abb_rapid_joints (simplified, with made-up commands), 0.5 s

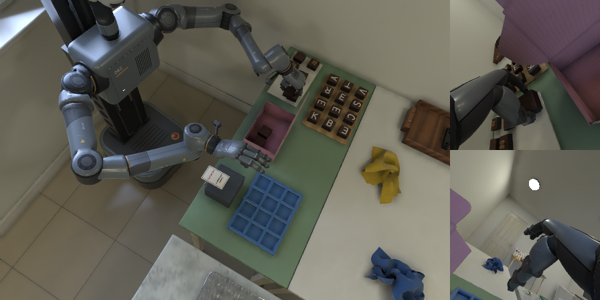R joints 73 55 -78 101 -20 -54 109, 723 -42 244, 85 14 -50, 50 7 86, 96, tips 17 -13 122, 29 106 123, 6 107 125, -18 107 121. L joints 39 67 -30 103 44 -87 46, 627 391 92, -11 18 -98, -95 -31 5, 24, tips 16 -17 124, 26 -72 125, 6 -44 68, -13 -41 61. Torso joints 477. Base. Camera 847 -447 1197, -22 36 -91, 79 61 5
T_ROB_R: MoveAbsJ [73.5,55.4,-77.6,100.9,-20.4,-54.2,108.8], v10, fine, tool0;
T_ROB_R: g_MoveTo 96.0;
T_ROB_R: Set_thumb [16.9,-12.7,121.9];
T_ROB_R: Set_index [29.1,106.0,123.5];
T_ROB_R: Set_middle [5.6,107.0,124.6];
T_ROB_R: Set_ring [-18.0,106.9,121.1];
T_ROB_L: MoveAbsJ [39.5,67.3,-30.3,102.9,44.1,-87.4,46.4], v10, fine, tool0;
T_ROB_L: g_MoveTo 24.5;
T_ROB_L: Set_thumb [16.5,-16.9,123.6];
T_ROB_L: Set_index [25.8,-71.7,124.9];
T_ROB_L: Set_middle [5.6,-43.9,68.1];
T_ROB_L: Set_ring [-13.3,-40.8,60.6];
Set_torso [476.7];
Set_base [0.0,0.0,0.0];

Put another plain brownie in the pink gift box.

T_ROB_R: MoveAbsJ [73.5,55.5,-77.6,100.9,-20.4,-54.1,108.8], v10, fine, tool0;
T_ROB_R: Set_thumb [16.8,-12.7,121.9];
T_ROB_R: Set_index [29.1,105.9,123.5];
T_ROB_R: Set_ring [-18.0,106.8,121.1];
T_ROB_L: MoveAbsJ [50.8,55.5,-39.1,103.6,39.9,-97.2,54.5], v300, fine, tool0;
T_ROB_L: g_MoveTo 9.3;
T_ROB_L: Set_thumb [16.8,-21.7,122.7];
T_ROB_L: Set_index [25.4,-67.0,123.8];
T_ROB_L: Set_middle [5.6,-43.9,68.0];
T_ROB_L: Set_ring [-13.2,-40.8,60.5];
